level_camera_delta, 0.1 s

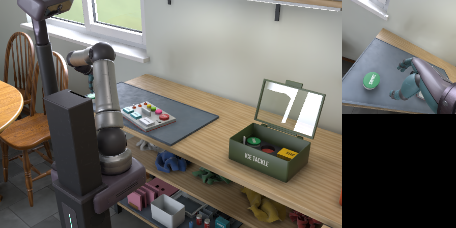R -388 774 1883, -3 99 16, 81 -7 58, 67, tips 15 6 124, 24 88 125, 7 87 125, -10 40 66, -21 40 59. Base. Camera 879, -1 44 90, 100 2 0

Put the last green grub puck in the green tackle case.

R454521537503497501499t500500500i500500500m500500500r500500499l500500499 B500500500
